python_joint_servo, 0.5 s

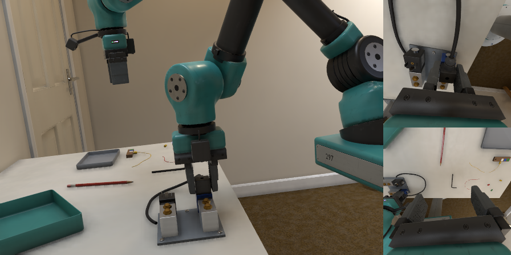R joints -6 32 90 -23 62 17, 656 -291 265, 0 0 -100, 0 -100 0, 94. L joints -26 48 116 -37 31 -40, 547 9 61, 0 0 -100, -98 19 0, 31. Camera 720 667 301, -24 -95 -19, -96 26 -10
right.servo_j([-0.103, 0.557, 1.569, -0.395, 1.087, 0.301])
right.gripper.move(0.094)
left.servo_j([-0.456, 0.839, 2.019, -0.650, 0.537, -0.697])
left.gripper.move(0.031)

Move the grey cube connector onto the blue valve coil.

left.servo_j([-0.467, 0.815, 2.011, -0.613, 0.565, -0.728])
left.gripper.move(0.060)
